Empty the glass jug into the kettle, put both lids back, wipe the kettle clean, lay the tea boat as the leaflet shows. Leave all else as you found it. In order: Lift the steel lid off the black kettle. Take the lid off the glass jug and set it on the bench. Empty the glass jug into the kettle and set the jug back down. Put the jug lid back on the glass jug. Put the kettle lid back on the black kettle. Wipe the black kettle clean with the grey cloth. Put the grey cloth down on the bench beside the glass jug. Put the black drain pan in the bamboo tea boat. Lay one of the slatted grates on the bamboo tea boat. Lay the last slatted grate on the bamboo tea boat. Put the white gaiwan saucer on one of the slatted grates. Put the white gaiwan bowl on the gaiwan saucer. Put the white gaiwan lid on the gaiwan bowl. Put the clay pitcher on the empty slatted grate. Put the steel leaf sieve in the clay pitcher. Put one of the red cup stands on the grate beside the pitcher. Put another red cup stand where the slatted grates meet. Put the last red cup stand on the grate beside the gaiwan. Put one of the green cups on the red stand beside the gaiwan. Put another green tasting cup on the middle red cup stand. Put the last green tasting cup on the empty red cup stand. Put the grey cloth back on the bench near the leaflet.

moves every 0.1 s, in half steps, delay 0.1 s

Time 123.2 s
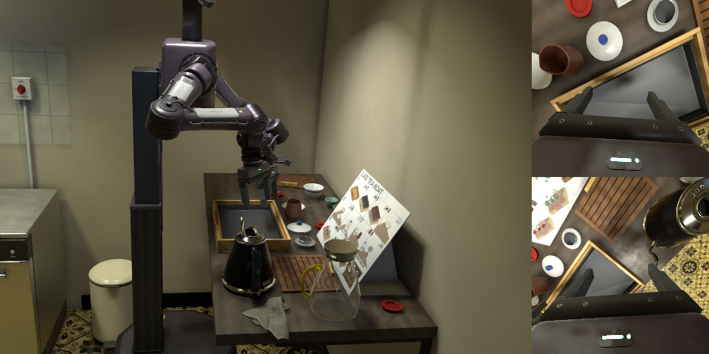C518 R501650638517598493438505422100e432575596 L511671700517598493462500407100e480606776

R517508492504524499500 L494486546e532462533
R518508491504526499500 L495484548503500503500e526462538
R531514491507538499500 L498478571502500506500e528448560
R546522486510552500500 L499470598503500507500e529428581
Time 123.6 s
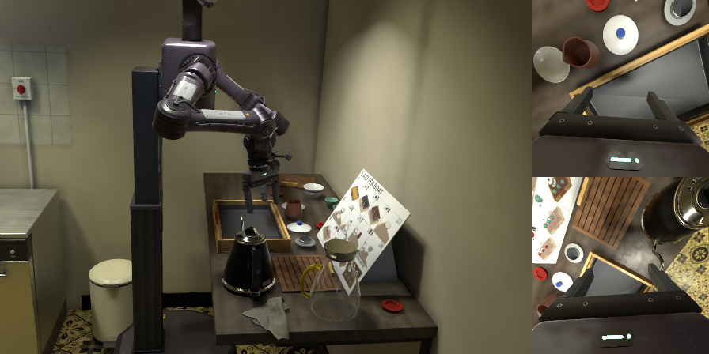C518 R505653636516599494423508437100e437574595 L510668711514599495462500407100e487597785

R554524485511558501500 L499466611503500507500e525412592
R553524486511558501500 L498466612502500509500e516402590
R546522486508554501500 L496468601503500507500e506408577
R537516483506548501500e547490504 L495470586502500506500e499416560
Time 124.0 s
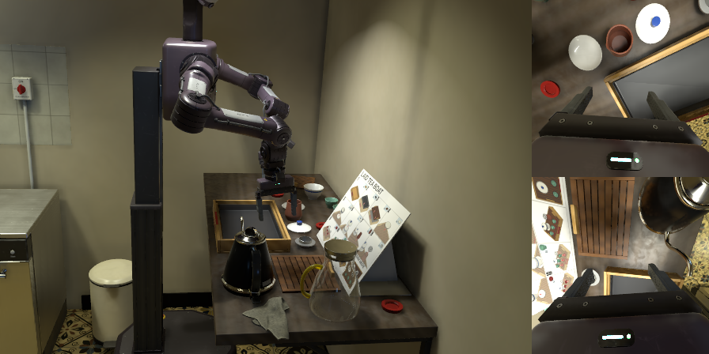C518 R518659632512599496404511476100e450569593 L511661735509600497462500407100e492579805

R535514480506546501500e520542512 L495472583502500506500e491418556
R539522484508552501500e518566519 L495470593503500507500e476428563
R547524485508556501500e532556523 L495468606503500507500e464430567
R553524486507558502500e542544523 L498466612503500507500e450442566
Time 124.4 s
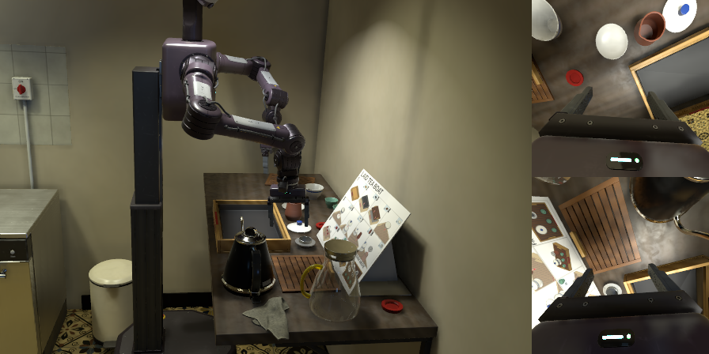C518 R527664628509600497402510516100e457573595 L510655754504600499462500407100e490562819

R553524486505560503500e546538525 L497468602501500507500e448462560
R552524484504562502500e545534528 L496482559501500504500
R552522481504562502500e546534532 L498494520
R553526480504560502500e549532535
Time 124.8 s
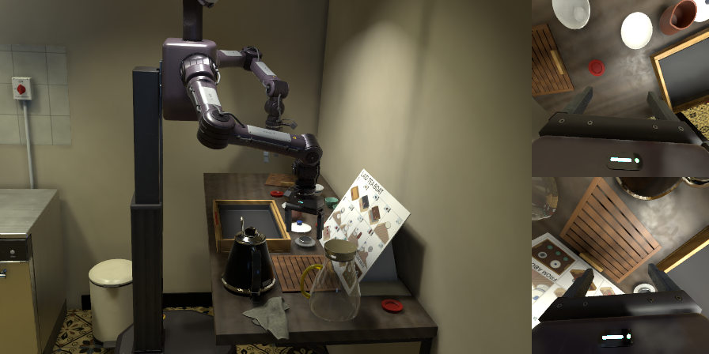C518 R539669624506600498419506559100e467581601 L510650771500600500462500407100e480552832

R553526480504560502500e553528537
R553524480504560502500
R550522483503560503500
R550522486503560503500
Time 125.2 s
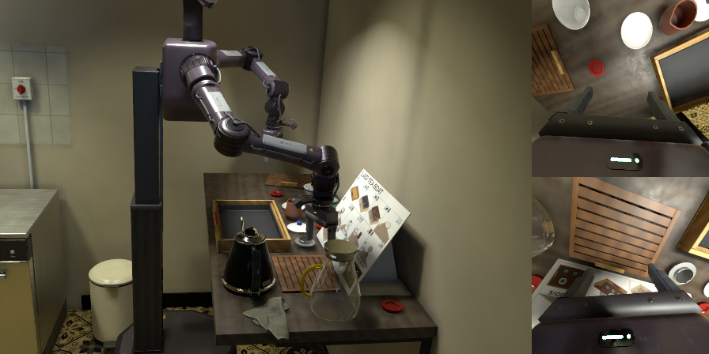C518 R552676619502600500454501589100e477587608 L510650771500600500462500407100e480553832

R546520486503556503500
R527512492500532503500
hold
R494496499499500498500
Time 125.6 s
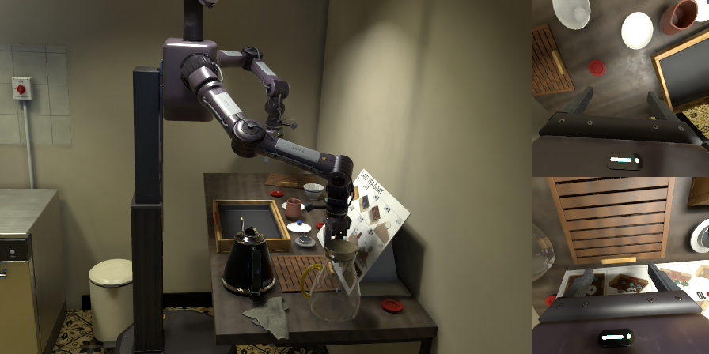C518 R560679617499600501485499599100e488590618 L511650771500600500462500407100e480552832

R493496501
hold
hold
hold
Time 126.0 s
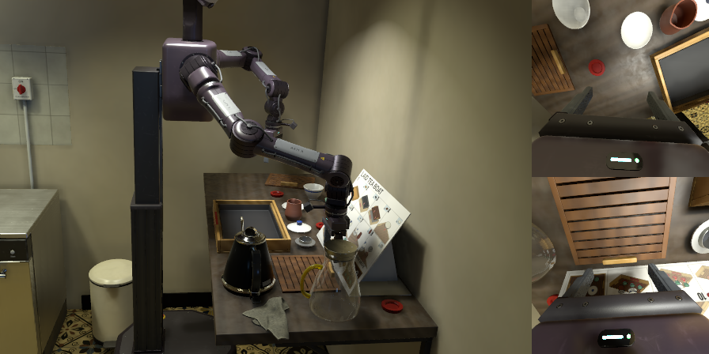C518 R559679616500600501485499599100e488590618 L510649771500600500462500407100e480552832

L501500502
L501502502
L501500502
hold
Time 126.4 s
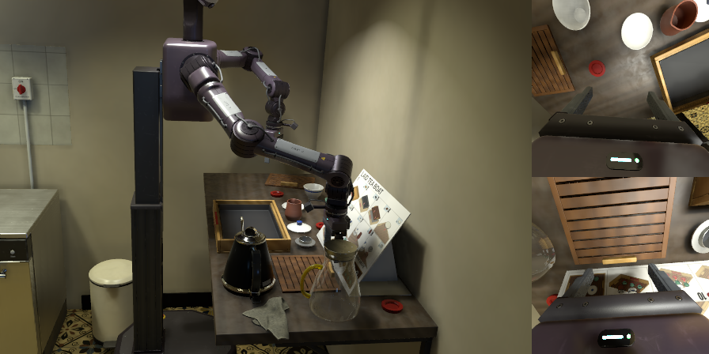C518 R560679617500600501484499599100e488590618 L511650771500600500462500407100e480553832

hold
L497500503
R498500501
R498522501
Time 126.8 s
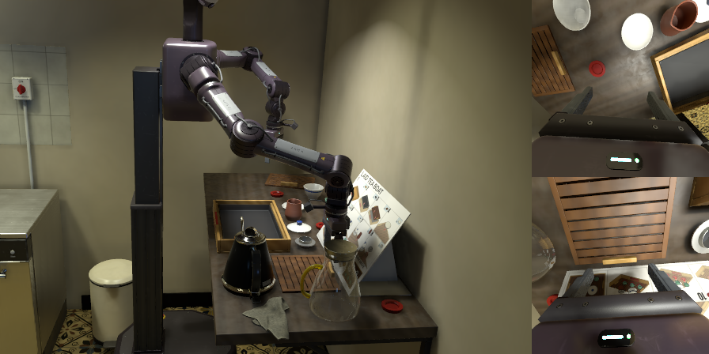C518 R560679616500600501484499599100e488590618 L511650771500600500462500407100e480553832

R498546501499502498500
R497554503
R496550501
R497536503
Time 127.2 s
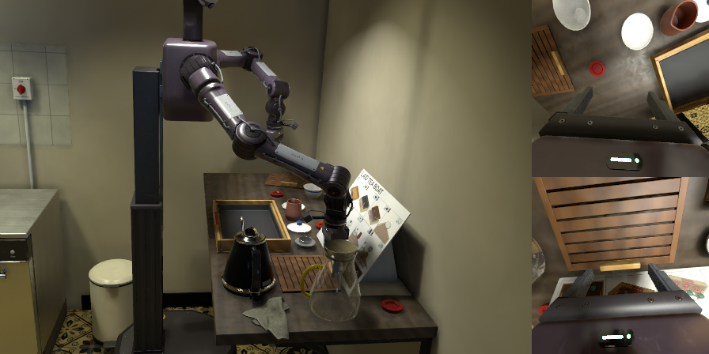C518 R560689616500600500485500599100e490593621 L511650771500600500462500407100e480553832

R497522503500500500460
R496510501499500498460
R497500503499500498460
hold
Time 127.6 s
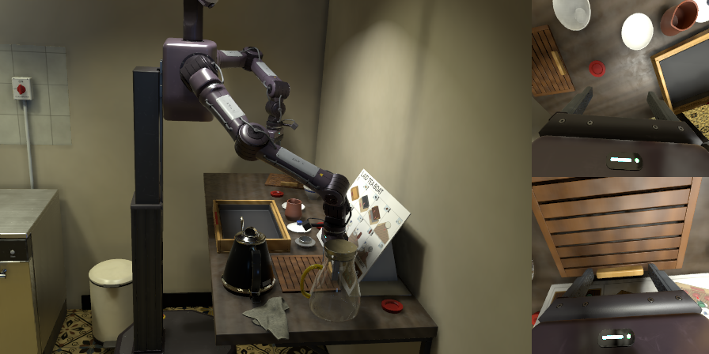C518 R560695616501600500485500599100e491594624 L511650771500600500462500407100e480553832

R497496503500500500460
R497498503500500500460
R497496503500500500490 L498500507
R497486503500500500490 L502498547
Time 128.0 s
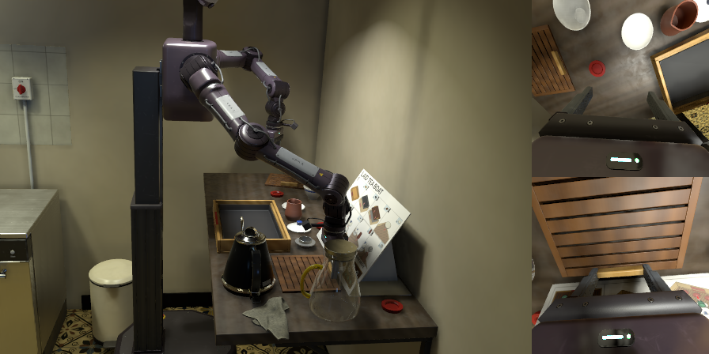C518 R560694616501600500485500599080e491594624 L511650771500600500462500407100e480553832

R494470505500500500490 L508498593
R482448522500492500500 L508498619
R467432545500484500500 L505500621
R453436563498476501500 L507498620500500500500
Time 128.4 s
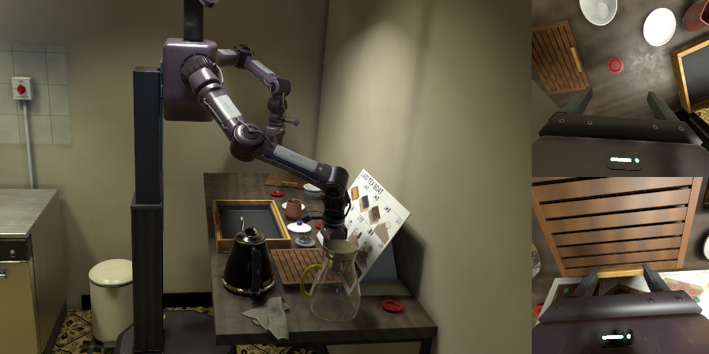C518 R558687619501600500481500598079e488594620 L513650791500600500462500407100e469552840

R445450578498470501500 L509498616
R444460586500466500500e480486475 L511498616e458492518
R443464589500464500500e493470475 L510500618e467492513
R439468590498464501500e506466482 L511498619
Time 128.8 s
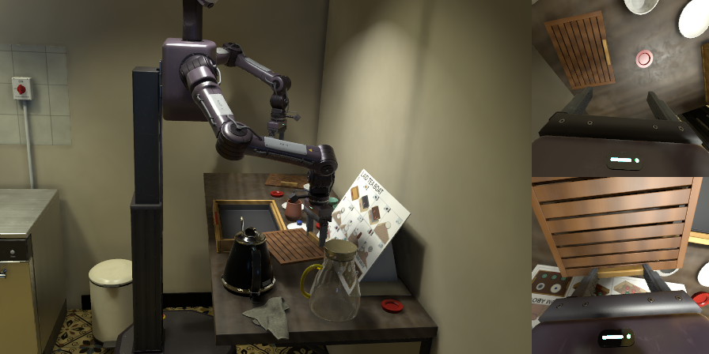C518 R547676637502600499459502591079e479591612 L516650817500600500462500407100e456551847

R437470591498466501500e515468490 L510498618
R440474592498464501500e522474498 L509498616
R440478592500464500500e529480507 L508498612
R440482592500464500500e537482514 L504498572
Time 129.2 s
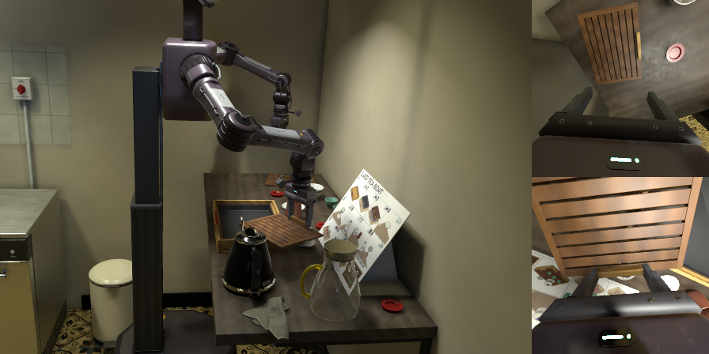C518 R534671657503600498436503577079e480584608 L519650843500600500462500407100e451550849

R439484590498464501500e544490526 L500498523
R439488590498464501500e553492537
R439494590498464501500e558496546
R439498590498464501500e563498560 L497498497
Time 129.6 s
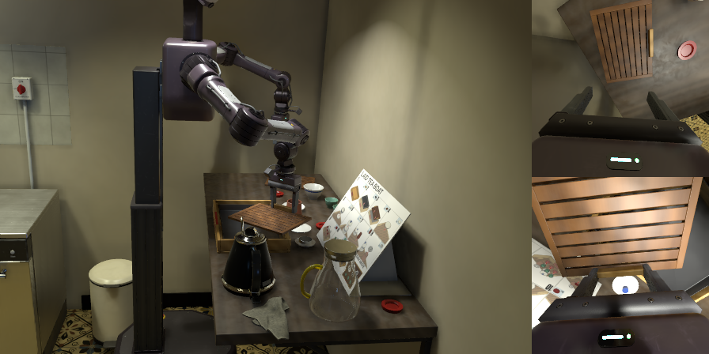C518 R521668678503600498418504556079e489581612 L519650849500600500462500407100e451550849

R439500593497464500500e568496571
R439502593497464500500e570492585
R439506593498464501500e569488599
R439512590498464501500e565484612
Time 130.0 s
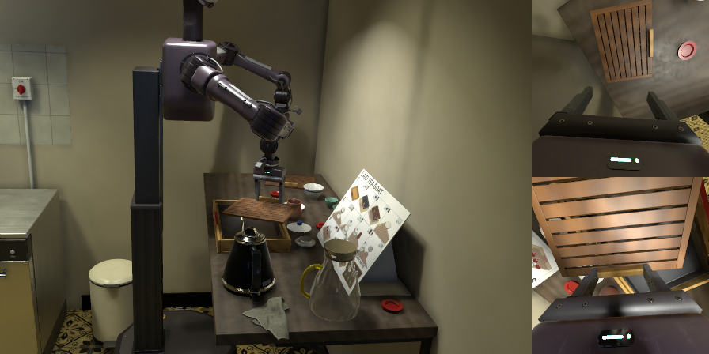C518 R508669699504600498405505531079e503580627 L519650849500600500462500407100e451550849

R439516587497464500500e557480626
R439518587497466500500e545482636
R439520587497466500500e522500633
R439524587497464500500e501520622
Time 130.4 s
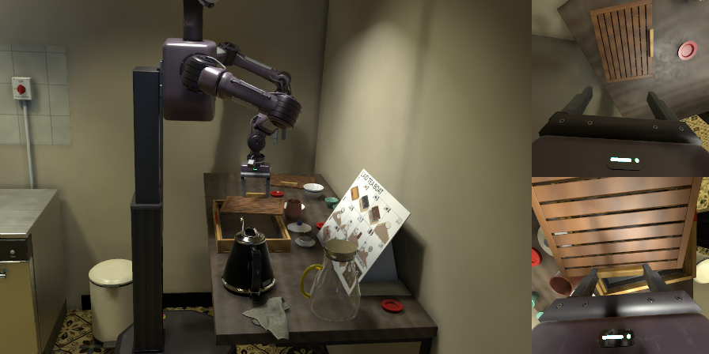C518 R495673719505600497400505505079e515576654 L519650849500600500462500407100e451550849

R443526582497466500500e486528611
R463516553498480501500
hold
hold
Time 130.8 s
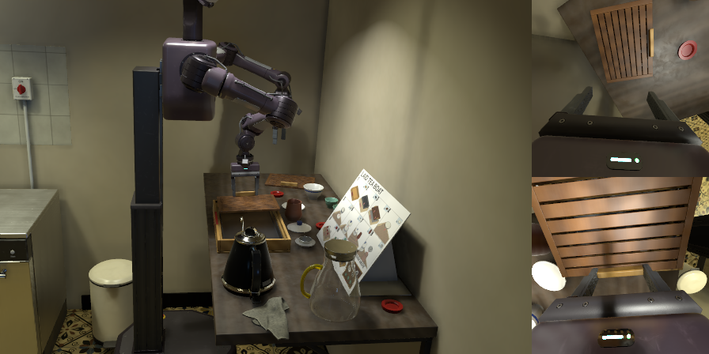C518 R485678734505600497401504485079e514581676 L519650850500600500462500407100e451550849

hold
R497496497499500498500
R497496500 L497498500
L494498499
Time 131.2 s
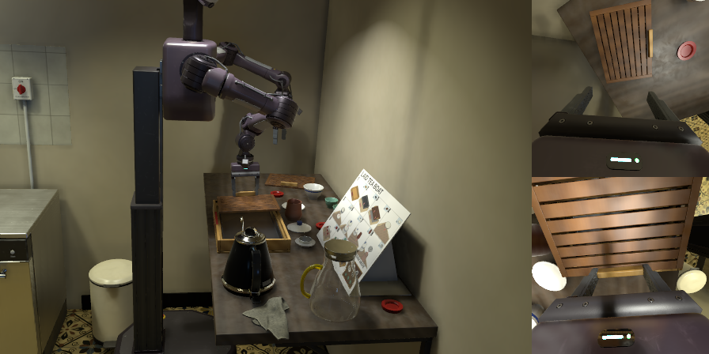C518 R486678733505600497401505485079e514581676 L520650849500600500462500407100e451550849

L495496497
hold
hold
hold
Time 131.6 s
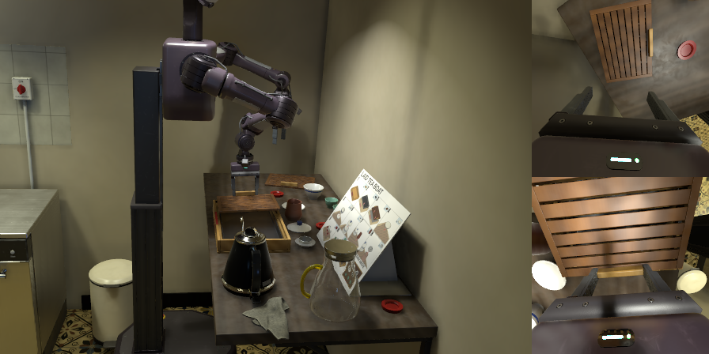C518 R486678734505600497401505485079e514581676 L519649849500600500462500407100e451550849

hold
R499510498
R496520498
R494520499
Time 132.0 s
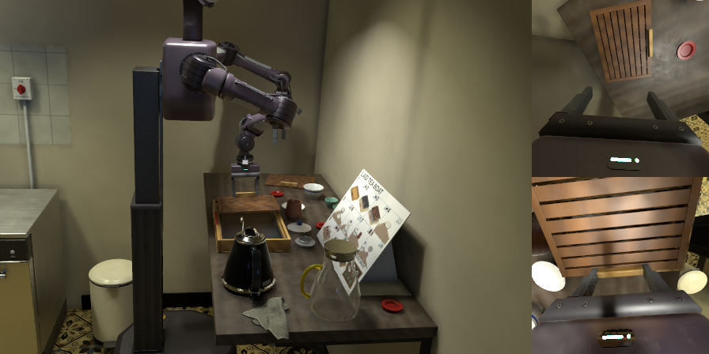C518 R486679734505600497401505485079e514581676 L519649849500600500462500407100e451550849

R494514499
R491506502
R487500506 L497498497
R491502505501500502500
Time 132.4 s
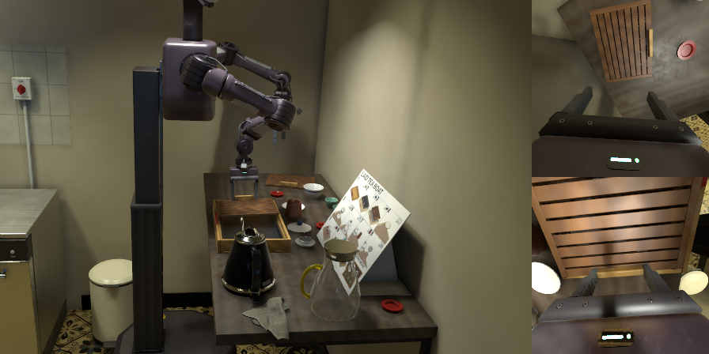C518 R484682734505600496401505485079e513583677 L519649849500600500462500407100e451550849

R494504502504500505500
R494508502506500508500
R496508501505500506500
R497506503503500503500
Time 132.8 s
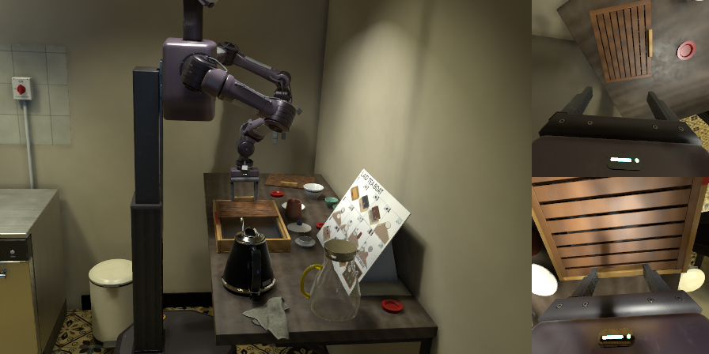C518 R485684734502600499401502485079e513584675 L519649849500600500462500407100e451550849

R498504501501500502519
R498504501
hold
R498504501502500499500
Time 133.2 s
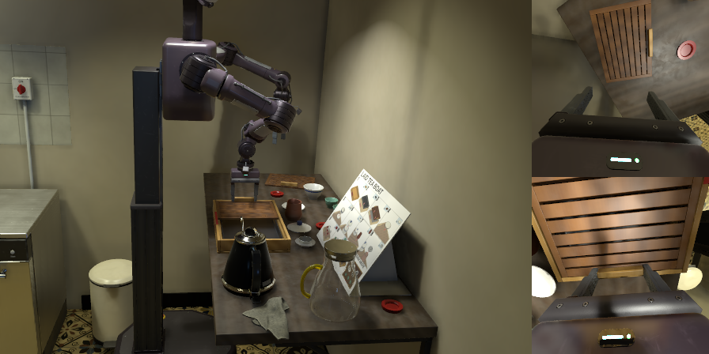C518 R485684734501600500401501485083e513584674 L519649849500600500462500407100e451550849

hold
hold
R494498499
R494468499
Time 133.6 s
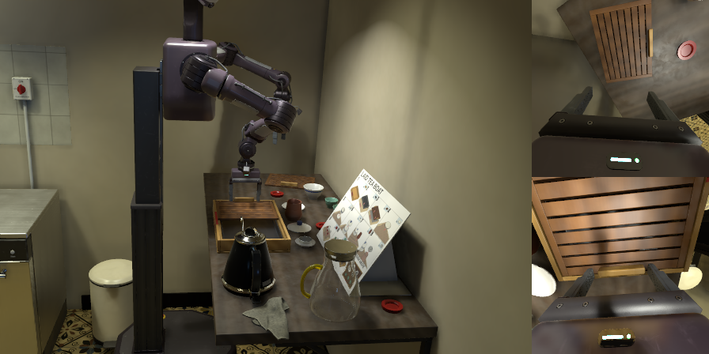C518 R485684735500600500401500485098e513584673 L519650849500600500462500407100e451550849

R497440497
R500454497
R500484497
hold
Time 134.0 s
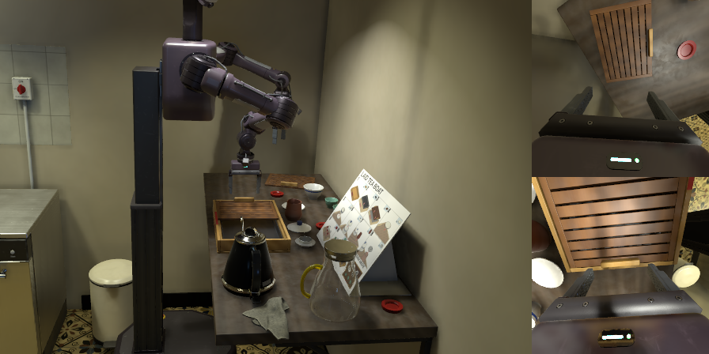C518 R484676735501600500401501485098e514581673 L519649849500600500462500407100e451550849

hold
hold
hold
R498500494
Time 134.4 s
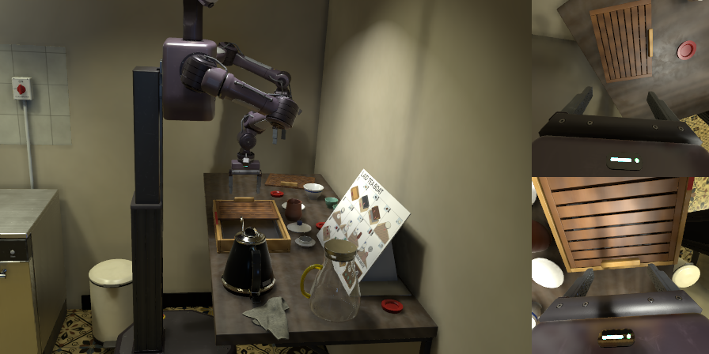C518 R485676735501600500401501485098e514581673 L519649849500600500462500407100e451550849

hold
R498500494
hold
hold
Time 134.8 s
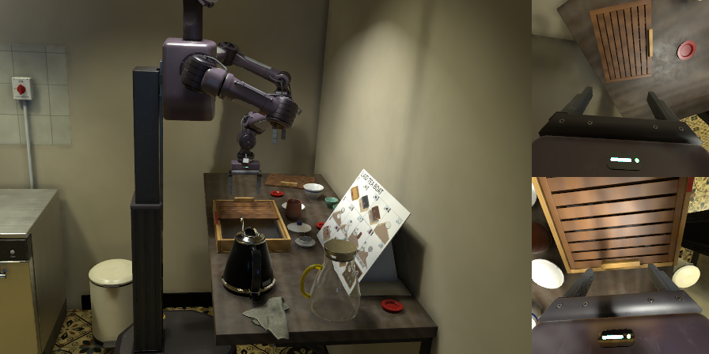C518 R485676734501600500401501485098e515581672 L519649849500600500462500407100e451550849

R525478503e509478498
R545462505e513466494
R510472500e510474502
R464490493e505480519
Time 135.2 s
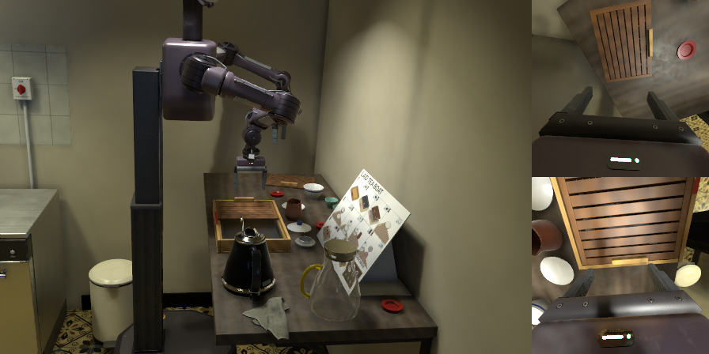C518 R490671735501600500401501486098e516577671 L519649849500600500462500407100e451550849

R463498492e502486519
Re501494507
R496500498
hold
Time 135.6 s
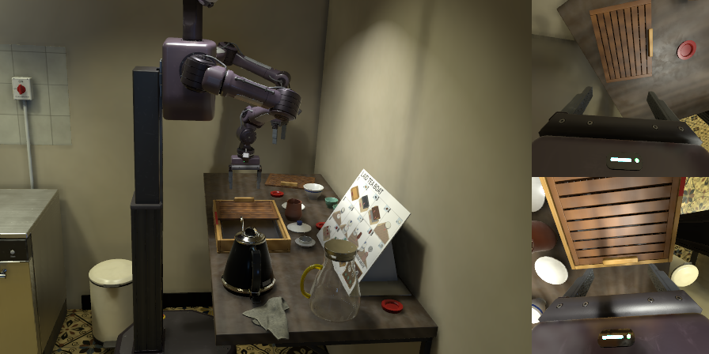C518 R484671734501600500401501485098e517574674 L519649849500600500462500407100e451550849

hold
hold
B500497498
B499487493
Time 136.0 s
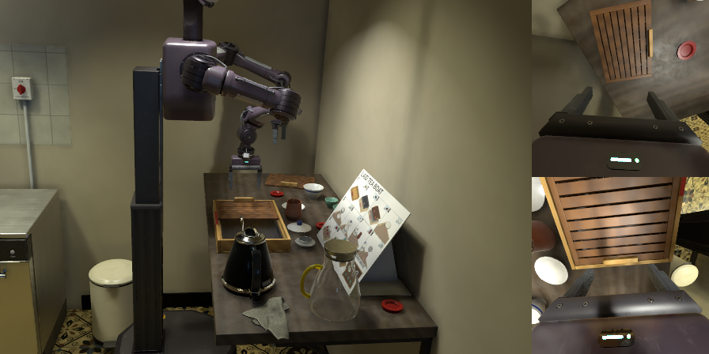C518 R485671734501600500401501485098e517574674 L519649849500600500462500407100e451550849

B497473487
B496460480
B495450474
B495443471
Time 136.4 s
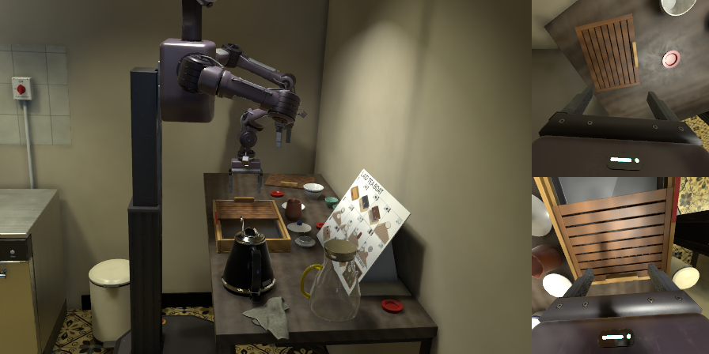C518 R486671718501600500400501490098e516574659 L526650832500600499458500409100e456550837

B494440470
B494442471
B495448473
B496456477
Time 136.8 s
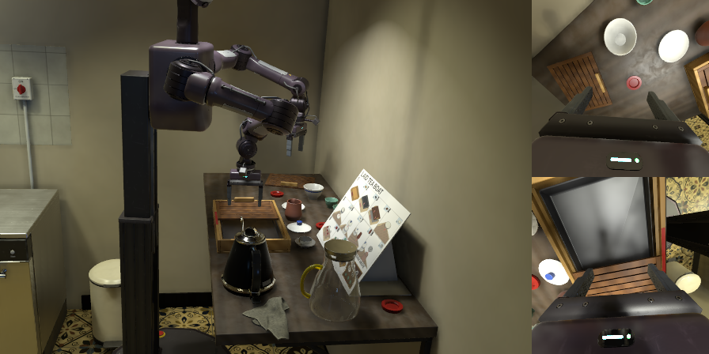C518 R487671685501600500400501499098e511574626 L537649794500600500450500414100e468550808

B497467483
B498480490
hold
hold
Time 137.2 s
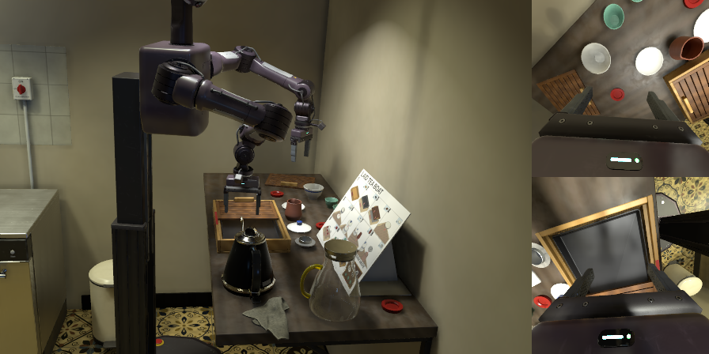C518 R486671669501600501400501504098e506574606 L541649775500600501446501416100e473550790

hold
hold
hold
hold
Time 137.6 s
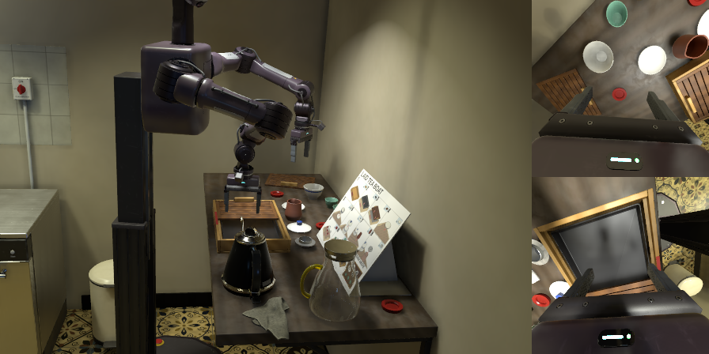C518 R486671672501600500400501504098e506574606 L540650779500600500446500416100e473550790

hold
hold
hold
L491528543500488500460
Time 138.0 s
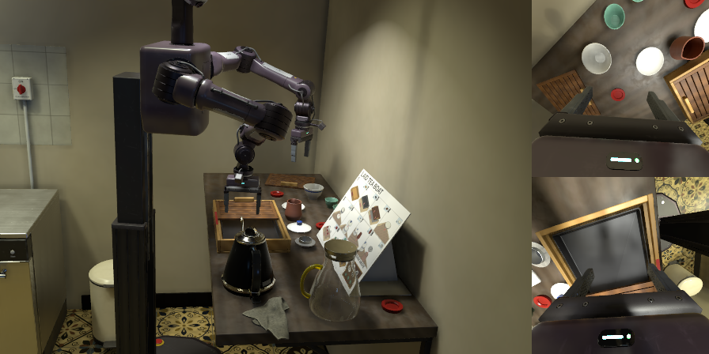C518 R486671670501600500400501504098e506574605 L541649777500600500446500416100e474550790

L483556581500476500460
L478566594500472500460
L481564595502472499500
L481564595502472499460
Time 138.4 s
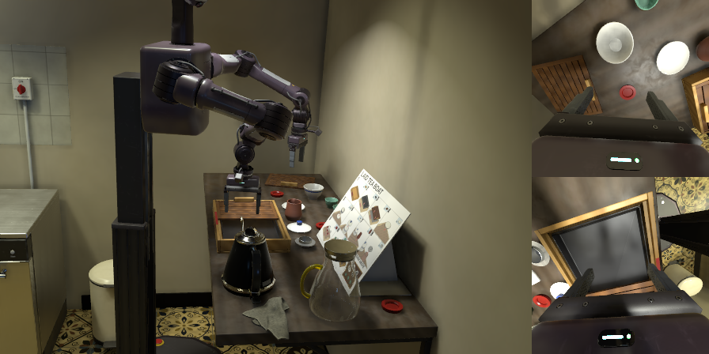C518 R486671671501600500400501504098e506574606 L538661794499600500461499408090e473554790

L481564592502472499460
L481564595502472499460
L482558586500474497500
L487534551500484497500
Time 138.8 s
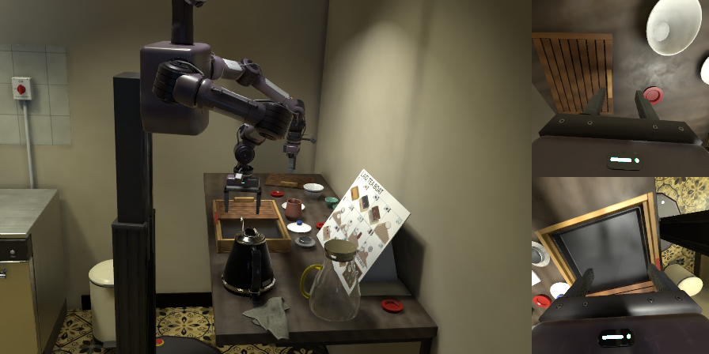C518 R486671670501600500400501504098e506574606 L534676815500600500482500402047e477562787

L494508515
hold
hold
hold
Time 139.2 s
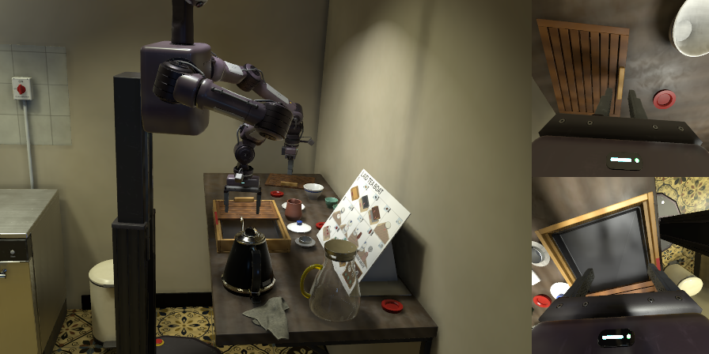C518 R486671670501600500400501504098e506574605 L533679820501600500486500401028e479567784

L497498497
hold
hold
hold
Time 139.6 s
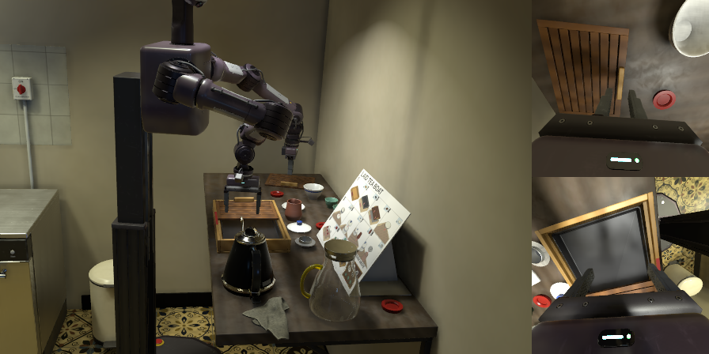C518 R486671671501600500400501504098e506574606 L534679820501600500486500401028e479567784

hold
hold
L496496495
L498496494
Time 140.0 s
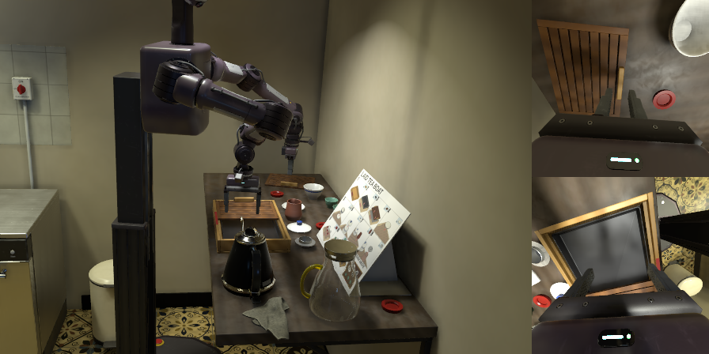C518 R486671670501600500400501504098e506574606 L534679820501600500486500401028e479567784

hold
hold
hold
L493524498501500502500
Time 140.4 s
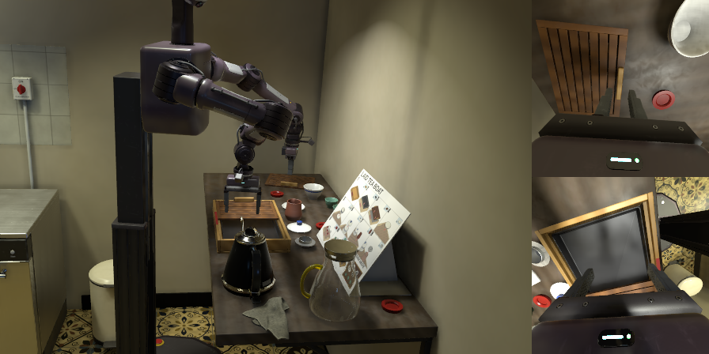C518 R486671671501600500400501504098e506574606 L534679819501600500486500401028e479567784

L492550499
L494558499
L496548498
L495534497
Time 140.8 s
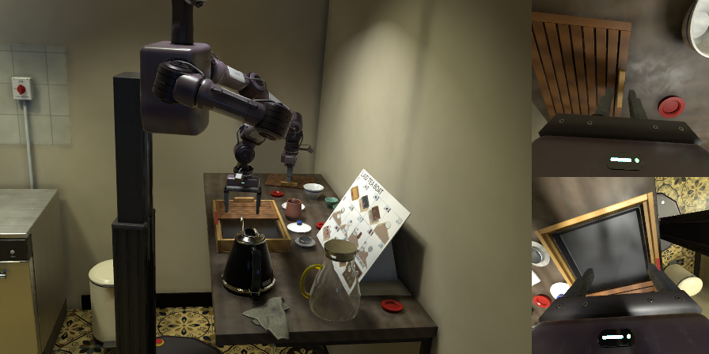C518 R486671671501600500400501504098e506574606 L533690820499600500486500401028e483575779

R497498497 L495520497502500499472
L496508495
hold
hold
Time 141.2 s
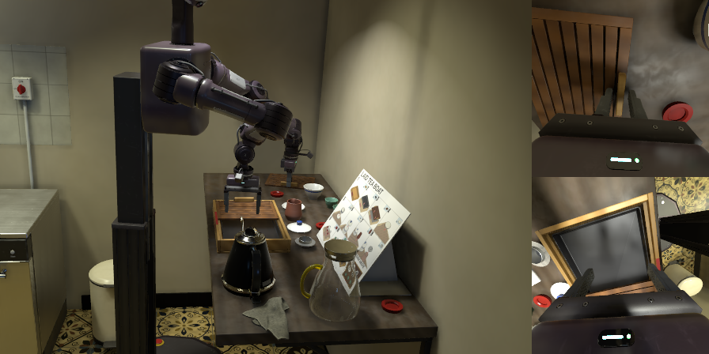C518 R486671670501600500400501504098e506574605 L533694820500600500486500401028e485582774

hold
hold
R501496492 L495494497
R515476455 L495482497
